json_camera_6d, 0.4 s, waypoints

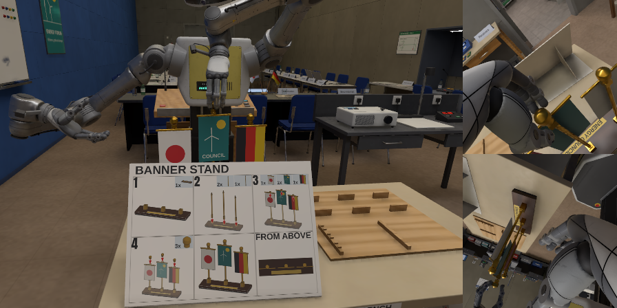R -444 -111 1028, 95 -28 -17, 33 84 44, 104, tips 9 -10 133, 25 112 135, 7 113 135, -11 113 131. L -57 -159 1000, -3 95 31, -5 -32 95, 34, tips 14 -24 134, 26 -75 135, 6 -75 135, -11 -68 131. Base. Camera 509, 2 -95 -31
{"right": {"position": [-0.444, -0.111, 1.028], "rotation": [-0.024, 0.470, -0.883, 0.326, 0.838, 0.437], "gripper": 0.104, "thumb": [0.009, -0.010, 0.133], "index": [0.025, 0.112, 0.135], "middle": [0.007, 0.113, 0.135], "ring": [-0.011, 0.113, 0.131]}, "left": {"position": [-0.057, -0.159, 1.000], "rotation": [-0.998, -0.014, -0.053, -0.046, -0.315, 0.948], "gripper": 0.034, "thumb": [0.014, -0.024, 0.134], "index": [0.026, -0.075, 0.135], "middle": [0.006, -0.075, 0.135], "ring": [-0.011, -0.068, 0.131]}, "base": [0.000, 0.000, 0.000]}

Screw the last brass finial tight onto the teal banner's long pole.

{"right": {"position": [-0.443, -0.111, 1.027], "rotation": [-0.028, 0.465, -0.885, 0.326, 0.841, 0.432], "gripper": 0.104, "thumb": [0.009, -0.010, 0.133], "index": [0.025, 0.112, 0.135], "middle": [0.007, 0.113, 0.135], "ring": [-0.011, 0.113, 0.131]}, "left": {"position": [-0.058, -0.160, 1.000], "rotation": [-0.576, 0.238, -0.782, -0.817, -0.196, 0.542], "gripper": 0.033, "thumb": [0.015, -0.026, 0.134], "index": [0.025, -0.075, 0.135], "middle": [0.006, -0.075, 0.135], "ring": [-0.011, -0.075, 0.131]}, "base": [0.000, -0.001, 0.000]}
